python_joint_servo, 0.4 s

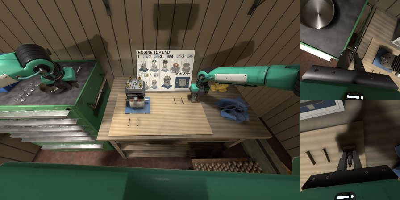R joints 95 39 -124 83 -81 60 36, 654 -295 42, 0 0 -100, 6 -100 0, 17. L joints 103 78 -97 127 -107 84 69, 512 400 265, 39 13 -91, 33 -94 0, 23. Torso joints 655. Base. Head 2 50. Camera 131 4 641, 64 3 -77, 4 -100 0
right.servo_j([1.660, 0.681, -2.160, 1.440, -1.416, 1.052, 0.636])
right.gripper.move(0.017)
left.servo_j([1.800, 1.362, -1.694, 2.217, -1.864, 1.463, 1.201])
left.gripper.move(0.023)
torso.move(0.655)
base.move(0.000, 0.000, 0.000)
head.move(0.041, 0.878)

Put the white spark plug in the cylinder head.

right.servo_j([1.668, 0.684, -2.159, 1.448, -1.416, 1.059, 0.632])
right.gripper.move(0.000)
left.servo_j([1.801, 1.363, -1.693, 2.218, -1.864, 1.464, 1.200])
